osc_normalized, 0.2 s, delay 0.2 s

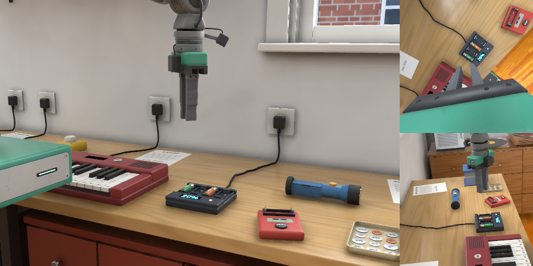R 332 422 202, 0 0 -100, 75 -66 0, 22. Camera 791 -468 355, -43 88 -19, 90 43 1

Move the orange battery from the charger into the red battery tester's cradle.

[0.089, -0.019, -0.166, 0.005, 0.000, 0.231, 0.59]
